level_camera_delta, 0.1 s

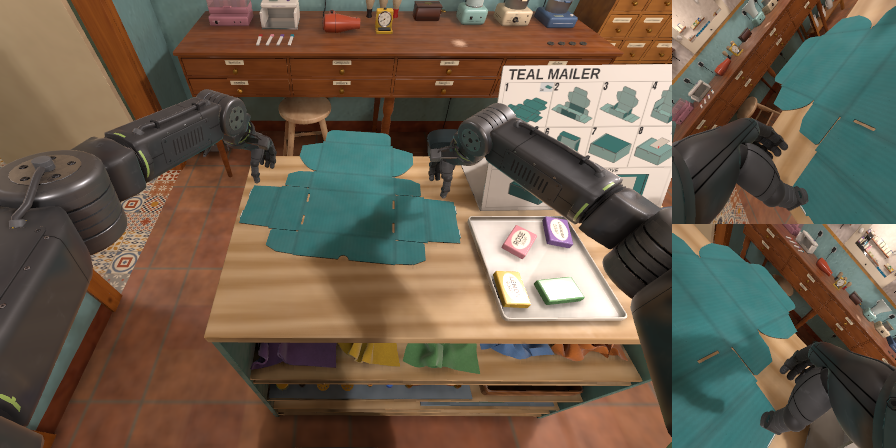R 232 492 526, 1 99 -14, -9 14 99, 52, tips 13 7 105, 18 72 106, 3 71 105, -10 72 102, -23 74 91. L -170 493 573, -5 99 -13, -32 -14 -94, 52, tips 13 -7 105, 17 -71 105, 3 -71 106, -11 -72 102, -23 -72 92. Base. Head 0 50. Camera 1376, 0 77 64, 100 0 0

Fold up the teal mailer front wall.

R499519499500500500501t500500500i500500500m500500500r500500500l500501501 L501519498500500500499t500500500i500500500m500500500r500500500l500499499 B500500500
